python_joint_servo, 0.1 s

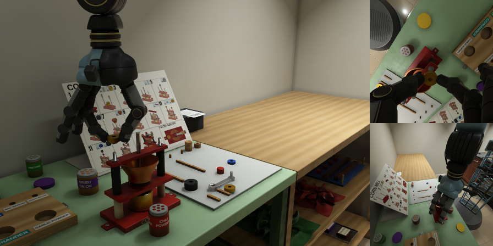R joints 13 51 15 103 -24 30 5, 719 -18 215, 0 0 -100, 97 24 0, 22, tips 0 -26 175, 30 99 175, 0 19 177, -30 95 176. Torso joints 811. Camera 320 546 431, 37 -89 -28, -92 -38 -1
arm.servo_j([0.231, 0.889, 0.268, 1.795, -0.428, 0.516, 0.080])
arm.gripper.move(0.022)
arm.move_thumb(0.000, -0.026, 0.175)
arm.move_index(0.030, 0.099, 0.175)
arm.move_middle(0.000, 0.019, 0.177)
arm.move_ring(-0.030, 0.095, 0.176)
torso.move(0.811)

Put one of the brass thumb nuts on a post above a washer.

arm.servo_j([0.229, 0.899, 0.264, 1.792, -0.430, 0.508, 0.081])
arm.gripper.move(0.007)
arm.move_thumb(0.000, -0.012, 0.170)
arm.move_middle(0.000, 0.000, 0.170)
arm.move_ring(-0.030, 0.094, 0.176)
